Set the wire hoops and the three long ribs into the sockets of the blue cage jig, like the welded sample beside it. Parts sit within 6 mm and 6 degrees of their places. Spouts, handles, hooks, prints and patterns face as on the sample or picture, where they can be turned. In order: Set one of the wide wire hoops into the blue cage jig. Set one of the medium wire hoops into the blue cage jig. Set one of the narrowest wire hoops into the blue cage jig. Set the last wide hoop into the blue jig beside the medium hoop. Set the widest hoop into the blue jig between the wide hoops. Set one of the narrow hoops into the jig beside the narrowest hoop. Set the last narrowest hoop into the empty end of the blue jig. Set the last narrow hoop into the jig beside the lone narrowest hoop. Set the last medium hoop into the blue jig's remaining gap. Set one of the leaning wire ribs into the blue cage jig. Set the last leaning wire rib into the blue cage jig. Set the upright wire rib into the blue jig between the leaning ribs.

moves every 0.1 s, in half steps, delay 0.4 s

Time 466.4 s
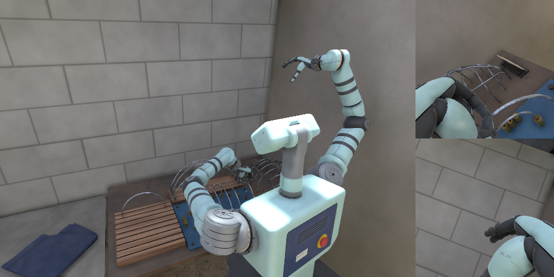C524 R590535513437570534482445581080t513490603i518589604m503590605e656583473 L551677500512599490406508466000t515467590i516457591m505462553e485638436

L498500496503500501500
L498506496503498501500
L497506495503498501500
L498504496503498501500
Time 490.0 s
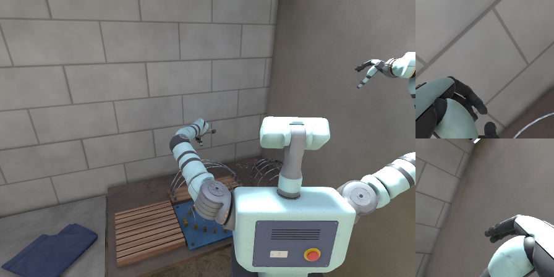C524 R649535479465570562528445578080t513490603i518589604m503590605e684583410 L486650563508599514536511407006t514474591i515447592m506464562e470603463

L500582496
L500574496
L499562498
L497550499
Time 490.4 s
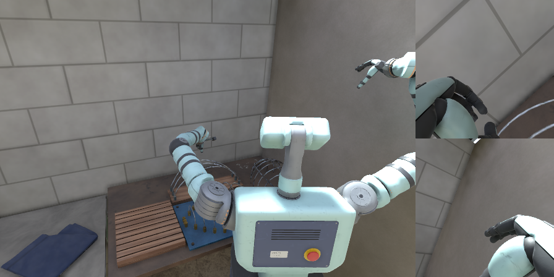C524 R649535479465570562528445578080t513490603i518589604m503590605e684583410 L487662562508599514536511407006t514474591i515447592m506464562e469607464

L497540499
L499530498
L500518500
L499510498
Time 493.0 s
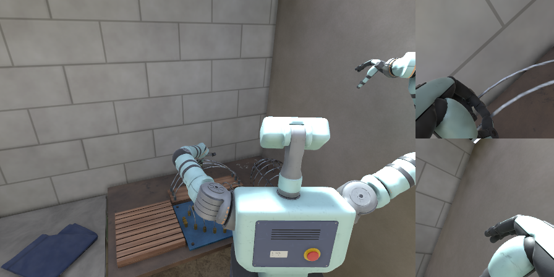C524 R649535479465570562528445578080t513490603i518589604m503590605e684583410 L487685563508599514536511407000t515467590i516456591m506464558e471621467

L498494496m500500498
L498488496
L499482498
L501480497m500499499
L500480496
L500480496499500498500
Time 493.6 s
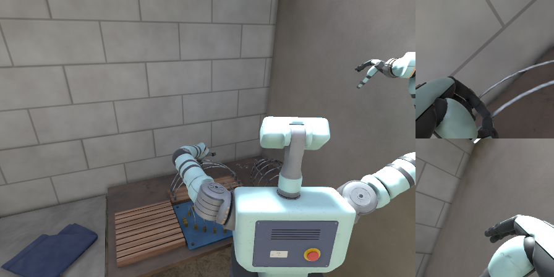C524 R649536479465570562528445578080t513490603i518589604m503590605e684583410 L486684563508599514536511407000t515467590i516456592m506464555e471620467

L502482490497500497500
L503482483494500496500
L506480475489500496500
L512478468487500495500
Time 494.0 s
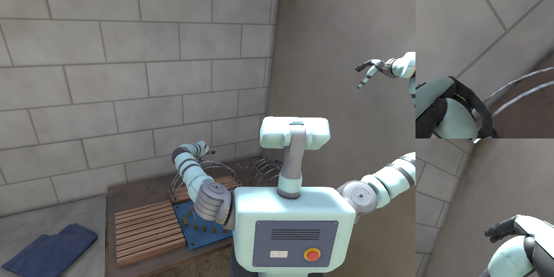C524 R649535479465570562528445578080t513490603i518589604m503590605e684583410 L487680563508599514536510407000t515467590i516456592m506463554e470618466

L514478463486500493500
L514478463486500493500
L511484466487500495500
L508484474489500496500
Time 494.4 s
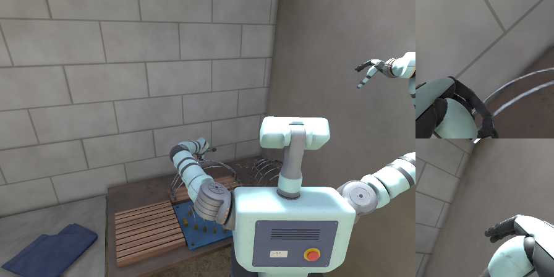C524 R649535479465570562528445578080t513490603i518589604m503590605e684583410 L488677559511599508536504407000t515467590i516456592m506463554e469615465

L504470485
L500450491497500499500
L496424486
L492412477500496500500
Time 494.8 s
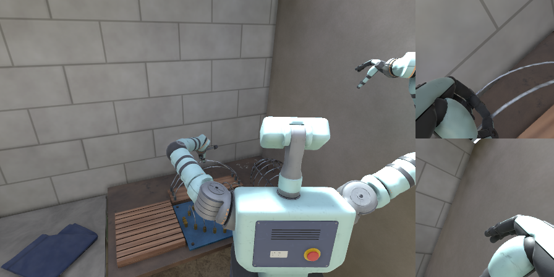C524 R649535479465570562528445578080t513490603i518589604m503590605e684583410 L491674552515599499536494407000t515467590i516456592m506463554e466610463

L491428471500482500500
L491448471498470501500
L490460469497464499500
L488468466499462498500
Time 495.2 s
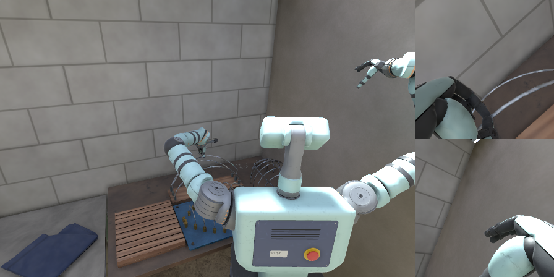C524 R649535479465570562528445578080t513490603i518589604m503590605e684583410 L491659548516599498537492408000t515467590i516456592m506463554e463602459

L487472462500462500500
L486474460500464500500
L485478458498464501500
L484480457498462501500
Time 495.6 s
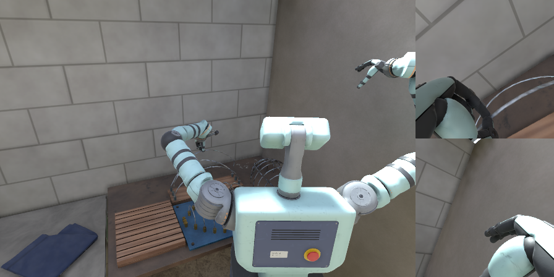C524 R649535479465570562528445578080t513490603i518589604m503590605e684583410 L489651543517599501557491418000t515467590i516456592m506463554e463596456

L486484456500462500500
L486486456500462500500
L485488454498462501500
L485490454498462501500
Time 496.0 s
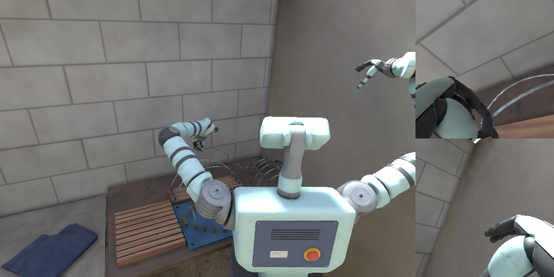C524 R649535479465570562528445578080t513490603i518589604m503590605e684583410 L486646534516599505577491437000t515467590i516456592m506463554e461590452

L485494454498462501500
L485496454498462501500
L485496454500462500500
L485496454499462498500
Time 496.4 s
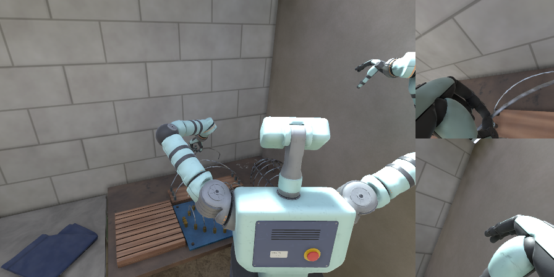C524 R649535479465570562528445578080t513490603i518589604m503590605e684583410 L483644525513599510592491462000t515467590i516456592m506463554e460585449

L492498453497462499500
L502498453498462501500
L512498455500464500500
L520498458500464500500
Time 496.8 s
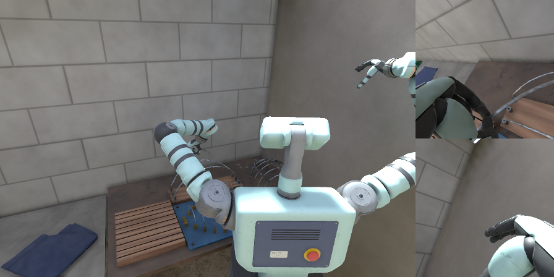C524 R649535479465570562528445578080t513490603i518589604m503590605e684583410 L480643515510599514599491490000t515467590i516456592m506463554e459582446

L525498460498462501500
L531498462497462499500
L531498463499462498500
L532500465500462500500
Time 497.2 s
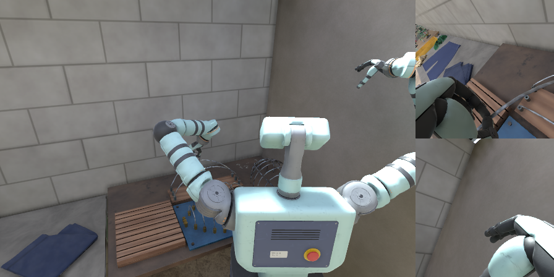C524 R649535479465570562528445578080t513490603i518589604m503590605e684583410 L482643506506598516598491518000t515467590i516456592m506463554e459581444

L533500467498462501500
L534498469499464498500
L534496469499464498500
L534496469500462500500
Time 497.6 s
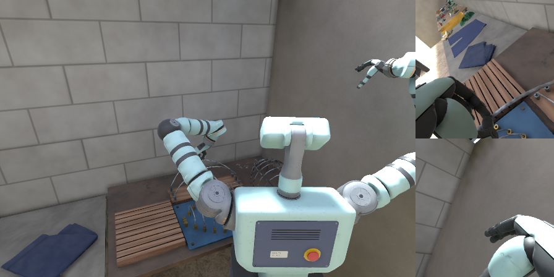C524 R649536479465570562528445578080t513490603i518589604m503590605e684583410 L488643498501599517589491546000t515467590i516456592m506463554e463579446

L537498470500462500500
L537498470499464498500
L536498472499464498500
L536498472500462500500
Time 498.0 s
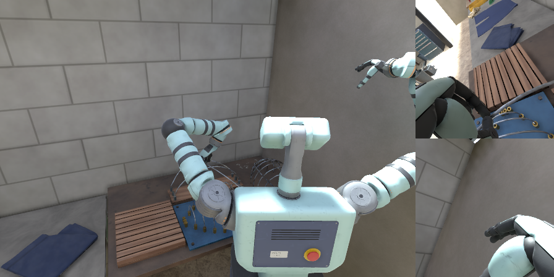C524 R649535479465570562528445578080t513490603i518589604m503590605e684583410 L496643491496599517572491569000t515467590i516456592m506463554e466580449

L536498472500462500500
L536500472499462498500
L536502472499462498500
L536506472499464498500
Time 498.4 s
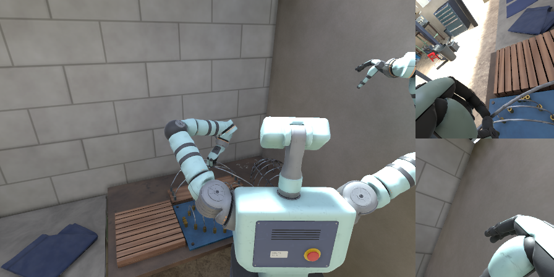C524 R650535479465570562528445578080t513490603i518589604m503590605e684583410 L505643485491598515550491586000t515467590i516456592m506463554e468583453

L537510474499464498500
L533514476500462500500
L529522478500462500500
L527528478501462497500
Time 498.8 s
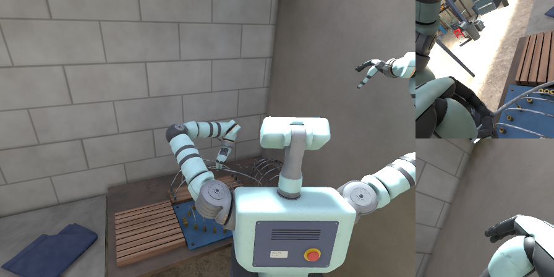C524 R650535479465570562528445578080t513490603i518589604m503590605e684583410 L513643479487599512523492597000t515467590i516456592m506463554e468588456

L522532481501462497500
L517536485500464500500
L513542490500468500500
L509546491499474498500
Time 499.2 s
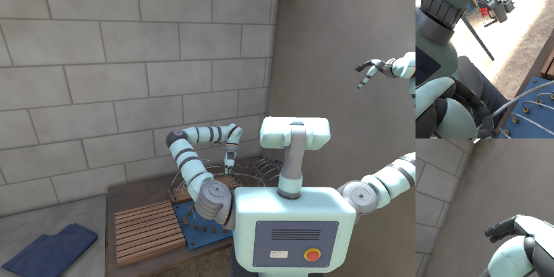C524 R650536479465570562528445578080t513490603i518589604m503590605e684583410 L521648475484598508495491599000t515467590i516456592m506463554e467596459

L504550494499484498500
L500550496
L501538497502500499500
L499524498
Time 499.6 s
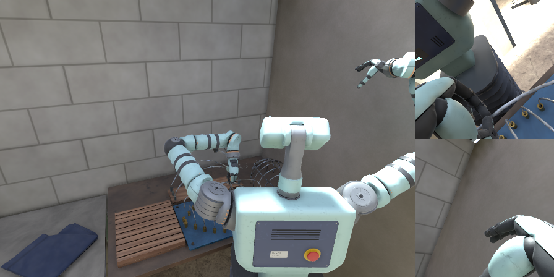C524 R650535479465570562528445578080t513490603i518589604m503590605e684583410 L525659472483598503467492594000t515467590i516456592m506463554e464607461

L498510496
hold
hold
L497500499
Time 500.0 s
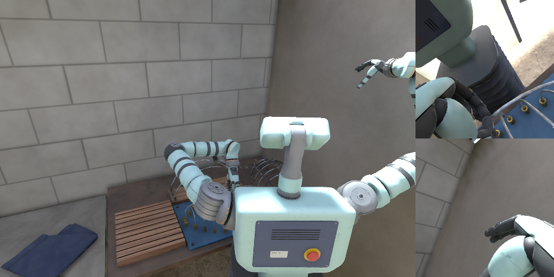C524 R649535479465570562528445578080t513490603i518589604m503590605e684583410 L525668471483599502465492593000t515467590i516456592m506463554e463612462

L499508498501500502500
L498516496499500503500i504518484m500499499
L498518496499500503500
L499516498
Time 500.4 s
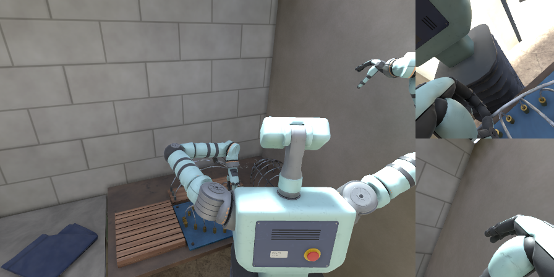C524 R650535479465570562528445578080t513490603i518589604m503590605e684583410 L525668471483599503465492593000t515467590i516456592m506463554e463613462

L499510498
L499506498
L498504496
L498506496
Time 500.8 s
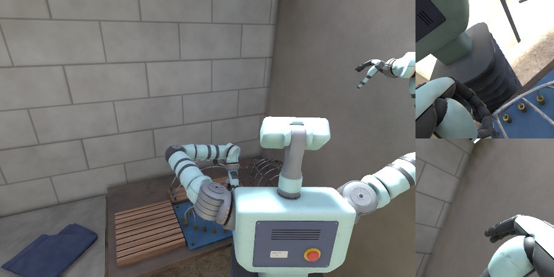C524 R650536479465570562528445578080t513490603i518589604m503590605e684583410 L525673471481598502465491593000t515467590i516456592m506462553e464615463

L501506493503500503500
L503506488508500503500
L505506482513500505500
L507508477516500506500
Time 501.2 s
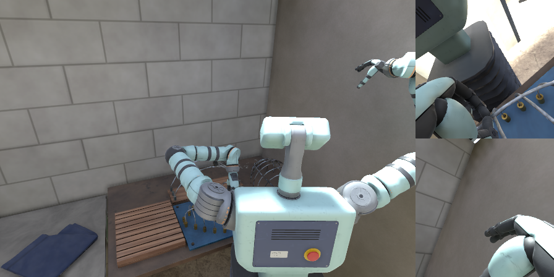C524 R650535479465570562528445578080t513490603i518589604m503590605e684583410 L525674471481598502465491593000t515467590i516456592m506462553e464616463

L506510475519500507500
L506512475519500507500
L508516474519500507500
L507518477519500507500
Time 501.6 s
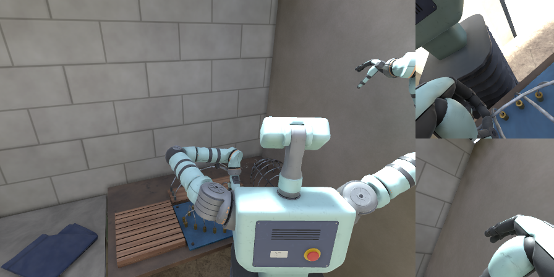C524 R650536479465570562528445578080t513490603i518589604m503590605e684583410 L527677468477597511466482592000t515467590i516456592m506462553e465616463

L504516485524500509500
L502512490529500511500
L501510493530500512500
L499510494529500511500
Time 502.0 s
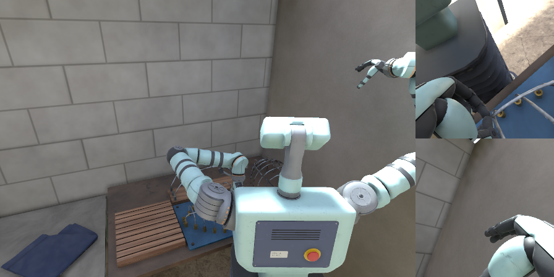C524 R650535479465570562528445578080t513490603i518589604m503590605e684583410 L529681464472593525467467588000t515467590i516456592m506462553e466617464

L499508494519500507500
L500504496
hold
L497498497
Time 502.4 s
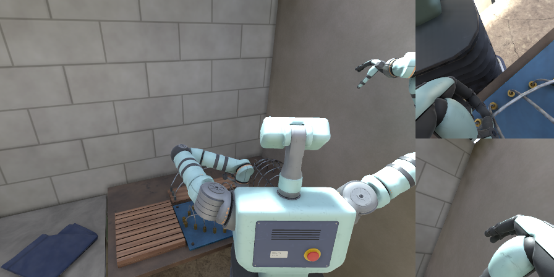C524 R650536479465570562528445578080t513490603i518589604m503590605e684583410 L529684463464582544471445579000t515467591i516456592m506462553e471615466

hold
hold
L499500498t502486492i503515489
Lt501495498i501506497
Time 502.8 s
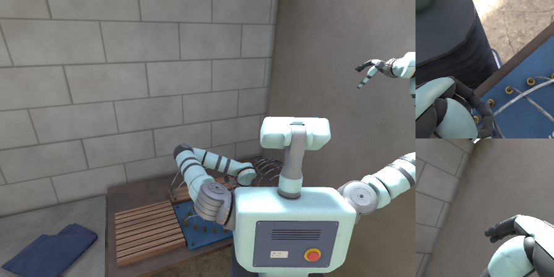C524 R650536479465570562528445578080t513490603i518589604m503590605e684583410 L529684463463581546472443577000t515467591i516456592m506462553e472616467

Lt500501500i500499500
L497498499t500501500
Lt500502500i500498500
Lt500503500i500497500
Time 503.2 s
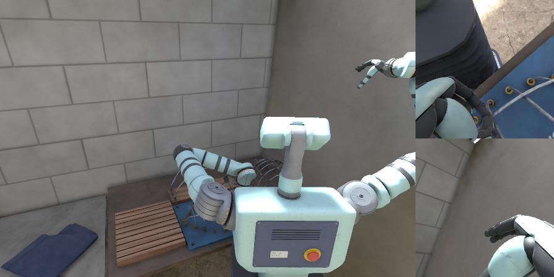C524 R650535479465570562528445578080t513490603i518589604m503590605e684583410 L529685463463581546472443577000t515467591i516456592m506462553e472616467

L499496498t500506500i499492500m500501501
L500492496t500507501i499490500m500501504
L500482491t500504500i499493500m500500505
L501472488i499498500m500500505
L497460493497508499500t500499499m499500505
L490452502495520498500m499501504
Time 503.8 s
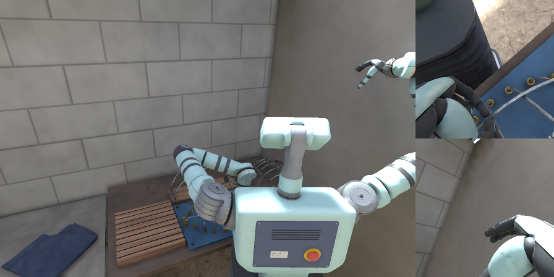C524 R650536479465570562528445578080t513490603i518589604m503590605e684583410 L529684463463581546472443577003t515472591i516451592m506462553e472615467

L479454512494528496500m500501504
L469458519492532497500m500500502
L461466525490536498500
L458476528491536500500
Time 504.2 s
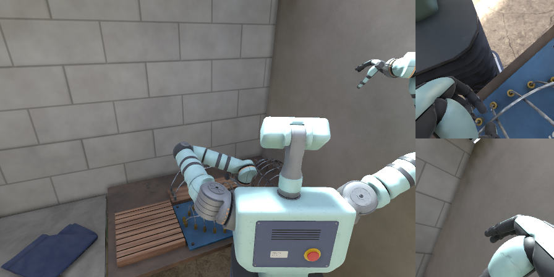C524 R650536479465570562528445578080t513490603i518589604m503590605e684583410 L529679461464581546474444578008t515474591i515446592m506463559e472612466

L457482531491536500500
L457486531491536500500
L457490531492536502500
L455492532492536502500
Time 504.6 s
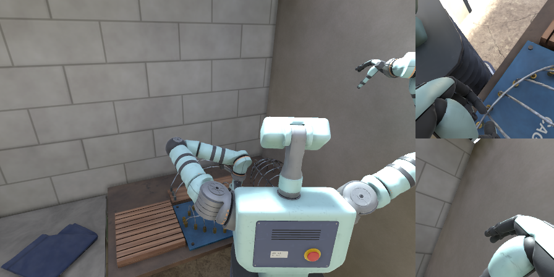C524 R650535479465570562528445578080t513490603i518589604m503590605e684583410 L524670466478585548492449586006t515474590i515447592m505463562e465605461

L455494532492536502500
L455496532491536504500
L456498534491536504500
L459496535493536503500
